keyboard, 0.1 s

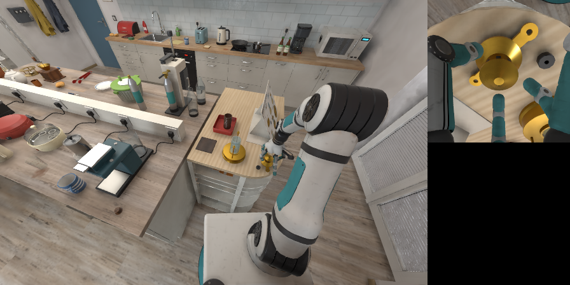R 337 717 491, 0 100 0, -94 0 34, 69, tips 0 -42 147, 112 -36 130, 25 34 147, -25 34 147, -113 -36 129. Base. Camera 777, 0 76 65, 100 0 0

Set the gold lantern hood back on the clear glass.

> f4 x1
